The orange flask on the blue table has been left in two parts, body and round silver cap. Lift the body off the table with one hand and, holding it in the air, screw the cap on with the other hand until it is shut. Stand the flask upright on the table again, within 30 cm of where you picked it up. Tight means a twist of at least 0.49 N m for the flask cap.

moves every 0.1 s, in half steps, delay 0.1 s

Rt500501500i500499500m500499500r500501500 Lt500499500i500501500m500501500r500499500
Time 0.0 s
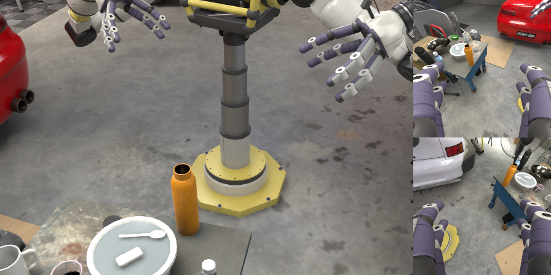C536 R429661634551562441430489429202t529383735i529616735m471616735r471384735e339698745 L577650528416552487488505599202t529617735i529383734m471383734r471617734e687691610

R498502494t500512500i500488500m500488500r500512500 L496506499t500488500i500512500m500512500r500488500
R497508482500502500500 L486514496499498502500i500512500m500512500r500488500
R495516460498506499500t500510499i500489499m500489499r500511499 L470532490498494507500t500490500i500511500m500511500r500489500
R495526437497508497500t500506499i500490499m500490499r500510499 L456552485496492509500t500494500i500511500m500511500r500489500
R491532417495512497500t500505500i500489500m500489500r500511500 L443566481497490513500t500495500i500511500m500511500r500489500
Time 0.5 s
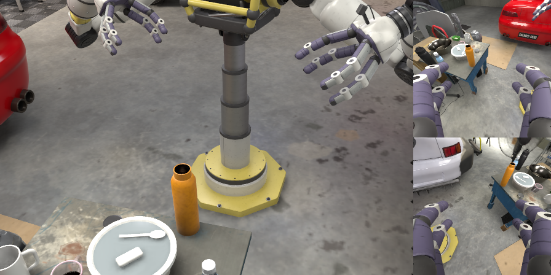C536 R428664628550562439429489431180t529397734i529602735m471602735r471398735e340699744 L573654526415550484485506599181t529604735i529397735m471397735r471603735e686694611

R487538404493514498500t500506500i500488500m500488500r500512500 L433576477496488516500t500494500i500511500m500511500r500489500
R486540400493514496500t500508500i500488500m500488500r500513500e534536474 L429582476494488516500t500493500i500511500m500511500r500489500
R488540399493516496500t500508500i500488500m500488500r500512500e537540471 L427584477494488516500t500492500i500511500m500511500r500489500
R487542396491516496500t500508500i500488500m500488500r500512500e538538473 L426584475495486518500t500492500i500511500m500511500r500489500
R488542397491516496500t500508500i500488500m500488500r500512500e536536473 L428584475495486518500t500492500i500511500m500511500r500489500
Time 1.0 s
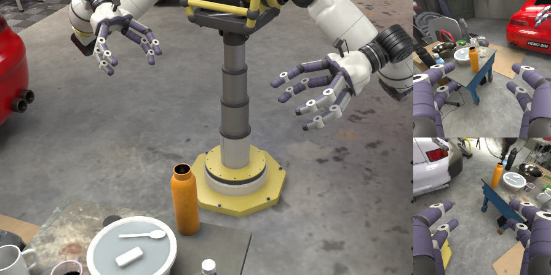C536 R425675599545558432421489440147t529409734i529582734m471582734r471418734e349707734 L552676518411537473473506596149t529591735i529417735m471417735r471583735e675717621

R486540400491518496500t500509500i500488500m500488500r500512500e538534473 L428582479495488518500t500491500i500512500m500512500r500489500
R486540400491518496500t500510500i500488500m500488500r500512500e540532472 L427582477495488518500t500491500i500512500m500512500r500488500
R487540396489516497500t500510500i500488500m500488500r500512500e542532472 L427584477495486518500t500491500i500512500m500512500r500488500
R488542397489516497500t500510500i500488500m500488500r500512500e544532471 L427582477494486516500t500491500i500512500m500512500r500488500
R488542399491516496500t500510500i500488500m500488500r500512500e545530469 L427578477494486516500t500490500i500505500m500505500r500495500
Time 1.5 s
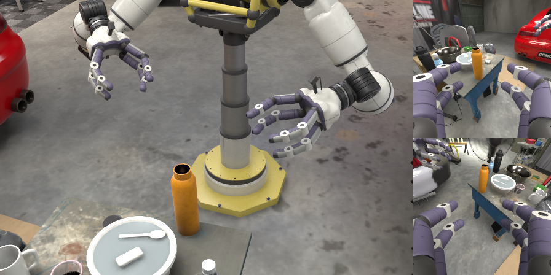C536 R421684574539553424415489449117t529423734i529565734m471565734r471435734e357712726 L535695512410524464464506593120t529578735i529433735m471433735r471567735e662734630

R488542399491518496500t500510500i500495500m500495500r500505500e547528468 L428576473494488516500t500490500i500505500m500505500r500495500
R487542396490518494500t500512500i500495500m500495500r500505500e548526466 L427574469496488516500t500490500
R486540400488516495500t500512500i500496500m500496500r500504500e549526467 L430562466497488513500t500500499
R487542402489516497500t500511500e551524467 L430554466499490513500t500494499i500513498m500513498r500487498
R487546404491516496500t500506500i500489499m500489499r500511499e553522466 L431552461499490513500t500495500i500501500m500501500r500499500
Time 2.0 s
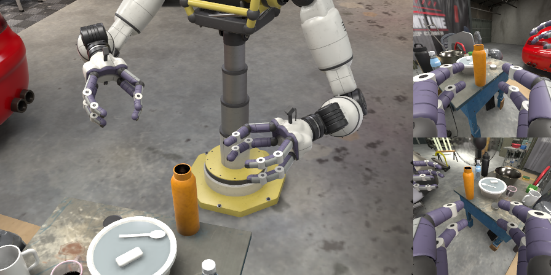C536 R418695547532546417409491460089t529441734i529555734m471555734r471445734e368717716 L516712504411510455455504589102t529567734i529439735m471439735r471561735e641750638

R491550411493514496500t500504500i500499500m500499500r500501500 L433550461499490511500t500495500i500498500m500498500r500502500
R490554422493514496500t500507499i500491499m500491499r500509499 L438544466499490511500t500498501
R489556426492514494500t500501500i500504500m500504500r500495500 L451534474498492509500t500499500
R490558428492512494500 L467528480500494506500
R492560429493512496500i500506501m500506501r500494501e553518475 L482516488
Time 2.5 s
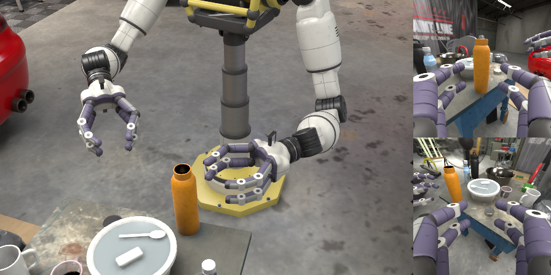C536 R415708524526541413405494469076t529448734i529549734m471549734r471450734e380719706 L501723495414500450450500586095t529561735i529440734m471440734r471560734e622757639

R494560433495512495500 L493506496
R493560431495512495500
R491560430495512495500
R493556438495512495500
R496546449496510495500
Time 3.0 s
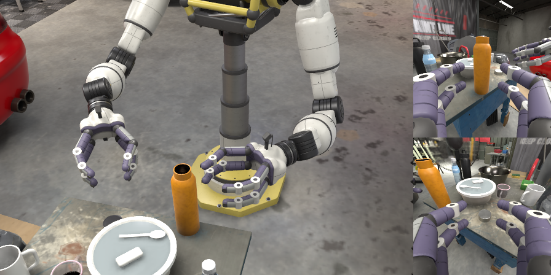C536 R413724505522536409403498476082t529447734i529554735m471554735r471446735e391719698 L499724494414500448448500586095t529561734i529440734m471440734r471560734e619757640

R497532466498508499500
R496518478498506501500
R497508490
hold
R500500500500502500500
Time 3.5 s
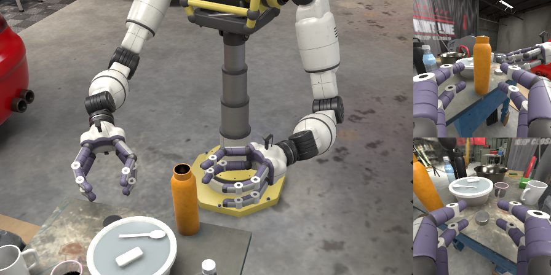C536 R412730498519534408402500480082t529447734i529554735m471554735r471446735e396718693 L499724494414500449449500586095t529561734i529440734m471440734r471560734e619757640

hold
hold
R502504493 L493500496
R504512484 L483500490
R506526469 L465500479e465500481
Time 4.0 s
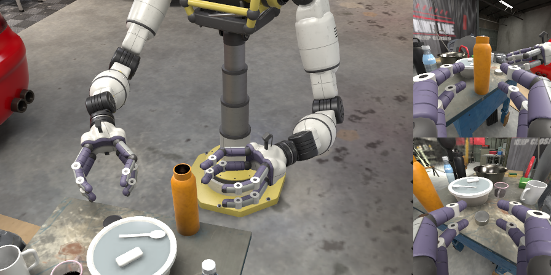C536 R412730498518534408402500480082t529447734i529554735m471554735r471446735e397718692 L498724493414500449449500586095t529561734i529440734m471440734r471560734e619757639

R508540456 L448500469
R511544449 L437500462500498500500
R511544449499502498500e544462450 L435500460t500499500i500501500m500501500r500499500
R510538456 L441498467t500495500i500505500m500505500r500495500
R508534462t500501500i500499500m500499500r500501500 L450498470
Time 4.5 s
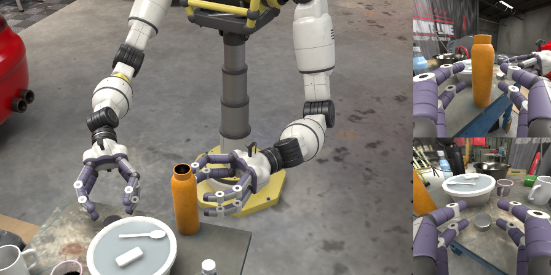C536 R415740486519533408402501480082t529447734i529554735m471554735r471446735e404710682 L483724484414499449449500586094t529560734i529440734m471440734r471560734e607756631

R504524470t500512500i500488500m500488500r500512500 L464502477t500495500i500505500m500505500r500495500e467494478
R502516479502502501500 L475500486t500495500i500505500m500505500r500495500e473496487
R501508487t500512500i500487500m500487500r500512500 L485500492t500495500i500505500m500505500r500495500
R498504494t500503500i500494499m500494499r500506499 Lt500495500i500505500m500505500r500495500
Rt500510497i500484495m500483495r500517495 Lt500495500i500505500m500505500r500495500
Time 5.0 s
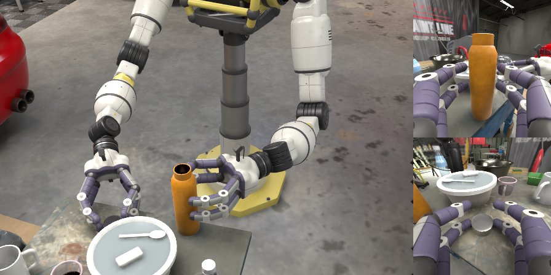C536 R416745480519534408402501480056t529460734i529541735m471543735r471457735e411702674 L476724479414500448448500586078t529552735i529448734m471448734r471552734e599754625

R499502498t500517494i500475491m500472491r500529491 Lt500495500i500505500m500505500r500495500
Rt500517495i500476492m500471491r500530491 L500500500t500495500i500505500m500505500r500495500
Rt500508498i500489497m500474492r500527492 Lt500499500i500505500m500505500r500495500
Rt500487505i500519507m500497500r500504500 Lt500501500i500505500m500505500r500495500
Rm500496501r500505501 Lt500494499i500507499m500507499r500492499
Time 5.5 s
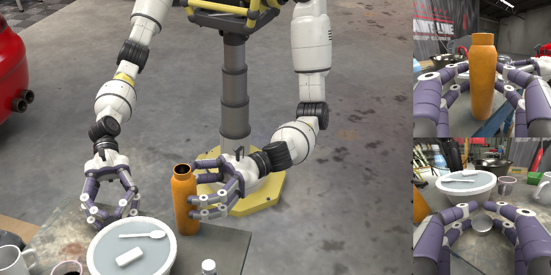C536 R416745480518534408402501481014t529477729i529516727m471541734r471458734e412701674 L476724480415500448448500585068t529547735i529454735m471454735r471547735e599754625

Ri500518506r500506500 Lt500483496i500521495m500521495r500478495
R500496500m500494500r500508499 L500496500t500473492i500534489m500534489r500465489
R501488502m500492499 L500492500t500472491i500538487m500538487r500462487
R500472508r500509498 L499480504500502500500
R500450515500498500500m500490498r500510498 L499468513500504500500t500474492
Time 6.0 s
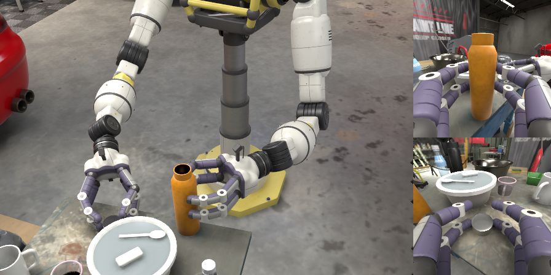C536 R416744480518534408402501481050t529463734i529537734m471542736r471458736e411702674 L476724480415500448448500585063t529544734i529456734m471456734r471544734e599754625

R503436526500494500500m500490498r500511498 L498464530500510500500
R514426535501486502500m500489497 L495466549500518500500
R524424547501478502500m500488497r500512497e450514531 L494472566498524501500e529498498
R533418557501470502500m500487497r500513497 L493478579498528501500e527498501
R541418563501466502500m500487497r500514497 L492484588500532500500e527496499
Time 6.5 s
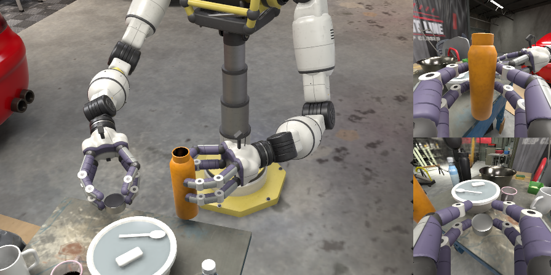C536 R420726489526536410404499472050t529462734i529538735m471542736r471458736e400706681 L475716492408501460460500592063t529544734i529456734m471456734r471544734e605753624

R542418561500464500500m500486496r500515496 L489482586501534502500
R545418562500462500500 L490484588501534502500
R541418565498462501500m500485496r500516496 L490482588499534502500
R543418565498462501500m500484496r500517495 L490482588498534501500
R543418565498462499500 L490482588500534500500
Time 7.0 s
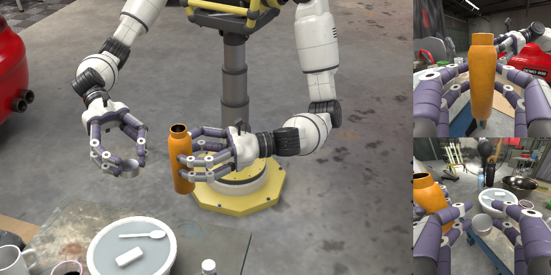C536 R432706506549536421416496446050t529462734i529538735m471541735r471458736e388704687 L472713516401500486486500599063t529544734i529456734m471456734r471544734e611752624

R543418563498462499500m500483496r500518495e487472489 L491484586500534500500
R543420563498462499500m500482496r500519495e492470486 L489484586501534502500
R545420562498462499500m500482495e493466481 L489482586501534502500
R544420560498464499500m500481495r500520494e494462479 L489482586500534500500
R542416561498464499500m500480495r500521494e497458476 L489484580500532500500
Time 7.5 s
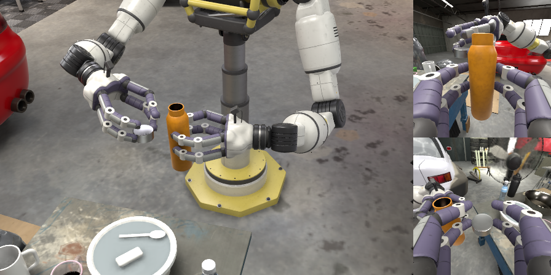C536 R444685524570535438436494424050t529462734i529538735m471541735r471459735e382698687 L469709540401500514514500599063t529544734i529456734m471456734r471544734e614750621

R542416561498464501500 L490484569500528500500
R542420561496464501500m500479494r500522493 L494488552500522500500
R542424559496464501500m500478494 L496490530499514502500
R543434563496464501500r500523493 L498496515501508502500
R543450565496466501500m500477494r500524493
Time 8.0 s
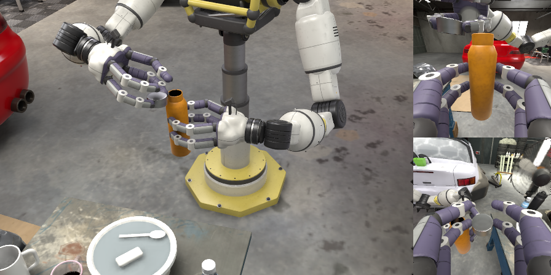C536 R455665541585534460460490409050t529462734i529538735m471541735r471459735e381688682 L468707555405500531531500595063t529544734i529456734m471456734r471544734e613748618

R544472567496468499500m500476493 L500496500500502500500
R543490565496470499500r500525493
R534506553496476499500m500475493 L500498500
R525516537498482499500m500474493r500526492
R515520523499488498500
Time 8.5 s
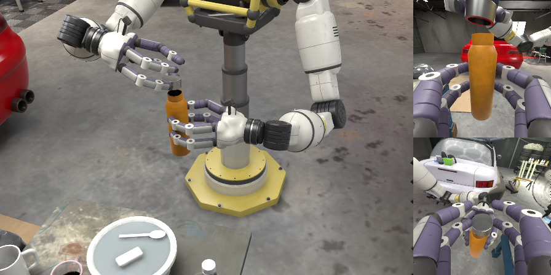C536 R465661557591534478482486403050t529462734i529538735m471541735r471459735e382686680 L468707555405500532532500595063t529544734i529456734m471456734r471544734e613748617

R507520510m500473492r500527492
R503514503500496500500r500528492
R502506499m500472491
Rm500471491r500529491
hold
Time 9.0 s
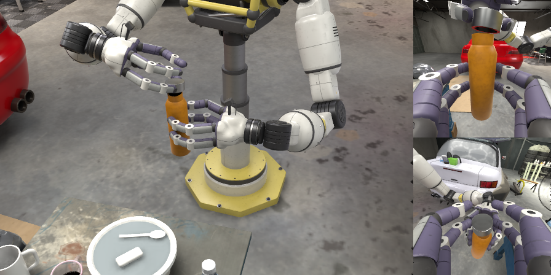C536 R467665559592534482486486402050t529462734i529538735m471541735r471459735e384688680 L468707555405500532532500595063t529544734i529456734m471456734r471544734e613748617

Rm500470491r500530491
hold
Rm500469491r500531490
R500502500r500532490
R498506501m500468490
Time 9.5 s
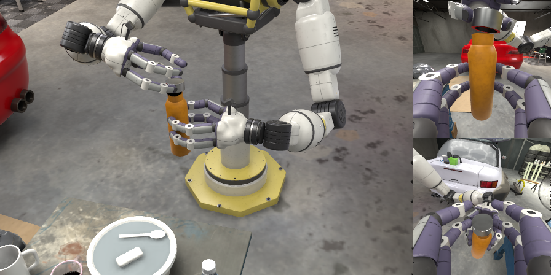C536 R467665559592534482486486402050t529462734i529538735m471541735r471459735e384688680 L468707555405500532532500595063t529544734i529456734m471456734r471544734e613748617

R498510501r500533490
R500510500502500499500m500467490r500533489
R499510498r500534489
R499510498m500466489
R499508496r500535489
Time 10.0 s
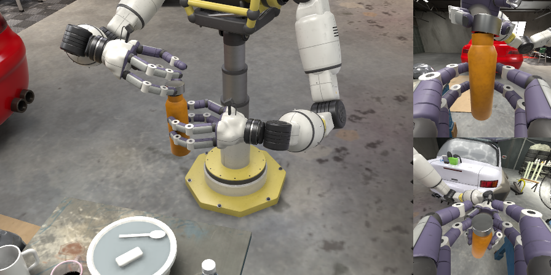C536 R467668559592534482486487402050t529462734i529538735m471541735r471459735e384689680 L468707555405500532532500595063t529544734i529456734m471456734r471544734e613748617

R500506492m500465489
R499506490r500536488
R499506488500500500500m500464488r500537488
R497506488502500499500 L499494502
R499504490504502499500m500464488r500538487
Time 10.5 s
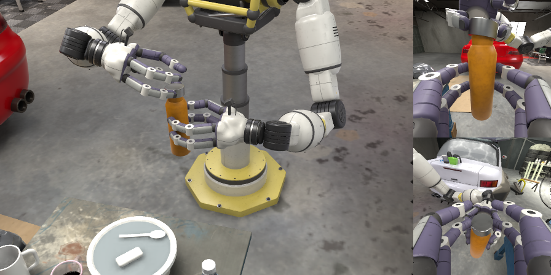C536 R466669556593533483486488402050t529462734i529538735m471540735r471458735e385688679 L467707555405500532532499595063t529544734i529455734m471456734r471544734e613748617

R500502492508502500500m500463488r500539487
R500504492514500498500r500540487
R500504492514500498500r500540486
R500508494512502499500m500463487r500541486
R499508498506502500500m500462487r500542485
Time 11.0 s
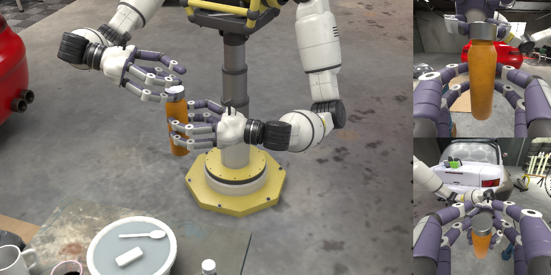C536 R466671555593533487486500401050t529462734i529538735m471540735r471458735e387684676 L468707555405500532532499595063t529544734i529455734m471456734r471544734e612748617

R499508502502500501500
R499508504r500543485
R502508506m500461487r500543484e504514505
Rr500544484
R501504502m500460486
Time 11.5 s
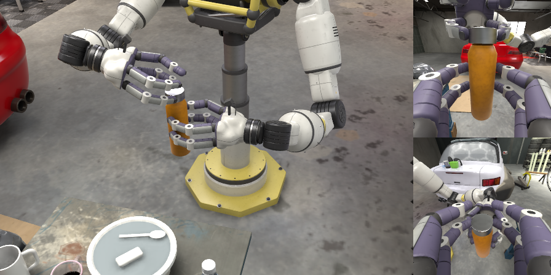C536 R466672555593534487486501401050t529462734i529538735m471540735r471459735e387686677 L467707555405500532532500595063t529544734i529456734m471456734r471544734e613748617

Rr500545483
hold
Rm500459486r500546483
Rm500459485r500546482
Rt500498500i500502500m500460485r500545482
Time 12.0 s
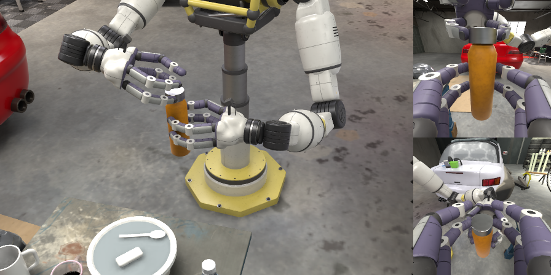C536 R466672555593534487486501401050t529462734i529538735m471540735r471459735e387686677 L467707555405500532532500595063t529544734i529456734m471456734r471544734e613748617

Rt500488500i500512500m500471488r500535485
Rm500473489r500533486
Rm500474489r500531486
Rm500475491r500529488
Rm500476492r500527489
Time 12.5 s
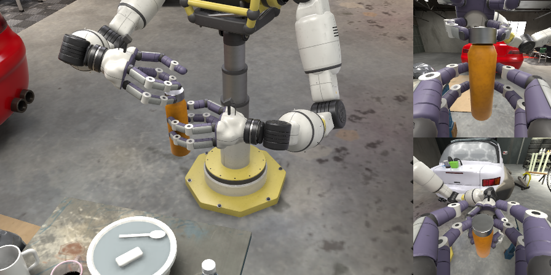C536 R466672556593534487486501401073t529451734i529549735m471542733r471460733e388686677 L467707555405501532532499595063t529544734i529455734m471456734r471544734e613748617

Rm500477493r500525491
R498504501499500504500m500478494r500523492
R501506502497498513500m500480494r500521493
R501508504496496524500m500481495r500520494
R503508503495494535500m500483496r500518495
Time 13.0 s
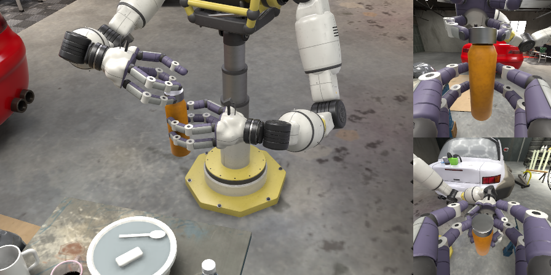C536 R467673556591539487486499401074t529451734i529550735m471542733r471460732e387685677 L467707555405501532532499595063t529544734i529456734m471456734r471544734e613748617

R501510502492494540500m500484496r500517495
R499512502493492541500m500486497r500515496
R496512501495492541500m500487497r500513497
R494512502495490541500m500488498r500511498
R494512500495490543500m500490498r500509498
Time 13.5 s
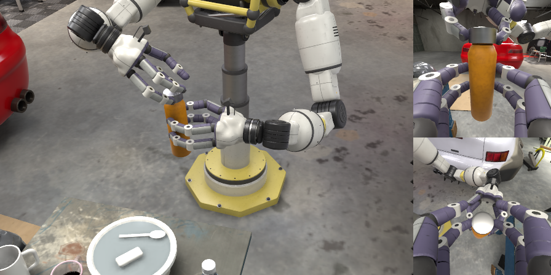C536 R467676556575566490495491401074t529451734i529550735m471542733r471459732e386670672 L467708555405502532532499595063t529544734i529455734m471456734r471544734e613748617

R492510500497490542500m500491499r500508499
R491506498497490542500m500492499r500506499
R496500499497490540500m500496499r500502500
R499498498499488540500m500501500r500497501
R504496499501488539500t500501500i500499500m500502501r500496502
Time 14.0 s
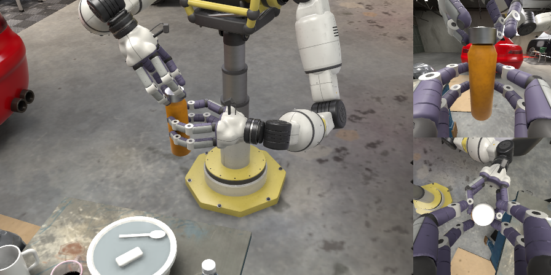C536 R464678556548588493509488401074t529450734i529550735m471536732r471464732e390653666 L467707555405501532532500595063t529544734i529456734m471456734r471544734e613748617

R508496498501488539500t500504500i500495500m500502502r500497502e538414479 L500498500501500502500
R510496499501488539500m500502502e543408482
R512494499501488539500t500504500i500495500m500502501r500499501e553406481
R516496498502486537500t500504500i500495500e560408485
R512500499501488533500t500504500i500495500e558422486
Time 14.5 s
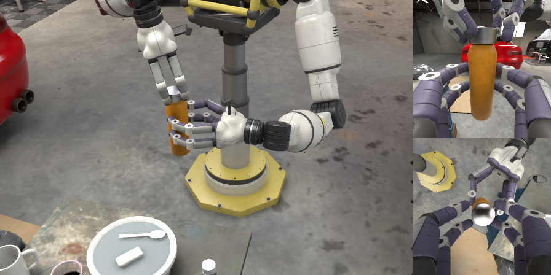C536 R465679556513599499525496403062t529456734i529544735m471540734r471460734e405626659 L467707555405500532532500595063t529544734i529456734m471456734r471544734e612748617

R508500498501492525500t500501500i500499500m500499500r500501500e544446494
R504500499500496515500t500506498i500490497m500488497r500512497e526474497
R502500499t500505500i500494500m500495500r500506500
R500502500t500510501i500489501m500490501r500510501
Rt500509502i500492502m500499502r500501502
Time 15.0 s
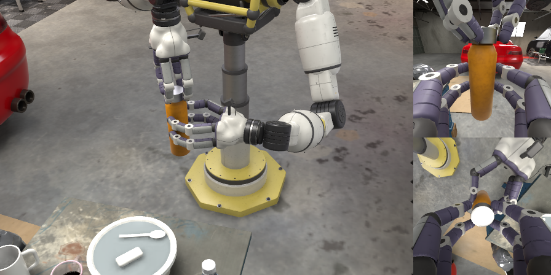C536 R465679556501600500529500404047t529462734i529535734m471533733r471467734e412619658 L467707555405500532532500595063t529544734i529456734m471456734r471544734e612748617

Rt500504500i500496500m500496500r500504500
R501500502t500501499i500497499
Rt500507497i500488496m500488496r500512496
Rt500514496i500479493m500480493r500521493
Rt500520493i500469488m500470488r500530488
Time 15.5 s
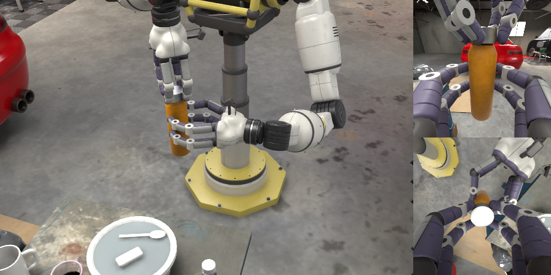C536 R465679556501600500529500404035t530470734i529530735m471529734r471470734e411619658 L467707555405500532532500595063t529544734i529456734m471456734r471544734e612748617

R500498500500516500500t500519493i500469488m500470489r500530488 L502496499
R500498500500540500500t500513496i500477492m500479493r500522493 L501494502500496500500
R501500502500566500500t500511496i500480493m500481494r500519494e501474504 L501494502500492500500e502508516
R501500502502584499500t500512496i500478492m500480493r500521493e499440513 L501494504502492499500
R500500500502596499500t500514495i500476491m500478492r500524491e503442512 L501494502502490499500
